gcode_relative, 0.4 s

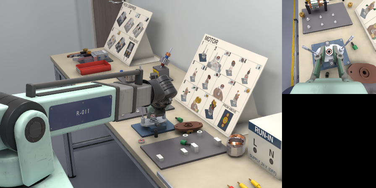R 588 446 56, 14 74 -66, 98 -19 0, 22. Base. Camera -27 -997 729, 34 87 -36, 92 -39 -6

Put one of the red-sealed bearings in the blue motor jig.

G91 G1 X-0.1 Y-0.1 Z-8.8 A-0.2 B-0.3 C-0.1 S0.1
